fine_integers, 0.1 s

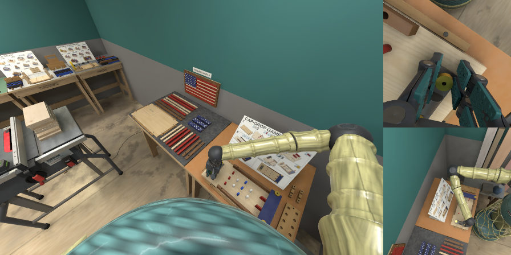R 496 -57 897, 0 0 -100, 33 94 0, 25. Base. Camera 130 12 1685, 69 11 -72, 16 -99 0
49639,-5659,89661,-5326,-30945,73,2537,0,0,0

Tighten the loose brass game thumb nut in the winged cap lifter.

50023,-5175,89741,-12474,-28833,-31,0,-4,-1,1
